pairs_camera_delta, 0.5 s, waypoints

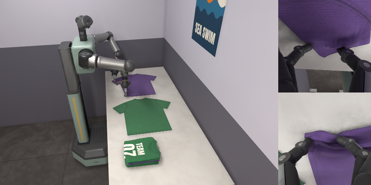R -139 8 2064, 1 84 54, -15 -54 83, 49, tips 0 -35 145, 23 102 129, 0 32 146, -23 102 129. L -284 -146 2308, -12 84 52, 15 54 -83, 49, tips 0 35 145, 23 -98 133, 0 -32 146, -23 -101 131. Base. Camera 1939, -1 -84 -54

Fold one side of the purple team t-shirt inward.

R: position x=-1 y=-2 z=+7 rotation rx=+0.0 ry=+0.0 rz=+0.1 grip=-30 thumb thumb_x=+0 thumb_y=+14 thumb_z=-2 index index_x=+0 index_y=-11 index_z=+9 middle middle_x=+0 middle_y=-18 middle_z=-3 ring ring_x=+0 ring_y=-11 ring_z=+9 | L: position x=+0 y=+2 z=+1 rotation rx=-0.3 ry=+0.0 rz=+0.0 grip=-32 thumb thumb_x=+0 thumb_y=-15 thumb_z=-3 index index_x=+0 index_y=+8 index_z=+6 middle middle_x=+0 middle_y=+19 middle_z=-3 ring ring_x=+0 ring_y=+11 ring_z=+8
